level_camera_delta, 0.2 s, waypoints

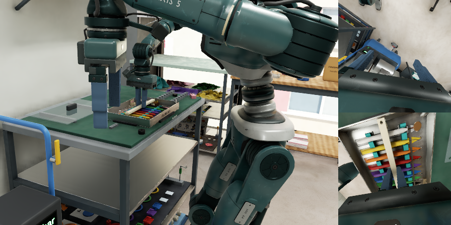R -97 352 1215, -1 100 0, -92 0 40, 13. L -97 162 519, 0 100 0, -1 0 -100, 110. Base. Camera 1251, 1 30 95, 100 -4 0

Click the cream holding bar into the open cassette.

R500506501500501499487 L500500500
